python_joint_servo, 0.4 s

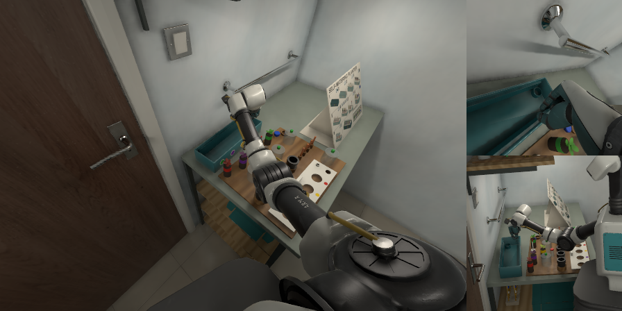R joints 49 16 61 -4 -75 24, 652 -425 103, 0 0 -100, 84 -54 0, 0, tips 15 37 124, 16 57 125, 6 44 74, -10 40 66, -21 39 60. Torso joints 324. Base. Head -28 45. Camera 89 -42 623, 59 -33 -74, -47 -88 2
arm.servo_j([0.862, 0.278, 1.072, -0.071, -1.304, 0.426])
arm.gripper.move(0.000)
arm.move_thumb(0.015, 0.037, 0.124)
arm.move_index(0.016, 0.057, 0.125)
arm.move_middle(0.006, 0.044, 0.074)
arm.move_ring(-0.010, 0.040, 0.066)
arm.move_little(-0.021, 0.039, 0.060)
torso.move(0.324)
base.move(0.000, 0.000, 0.000)
head.move(-0.489, 0.786)

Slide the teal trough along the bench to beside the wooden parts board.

arm.servo_j([0.818, 0.275, 1.089, -0.072, -1.279, 0.440])
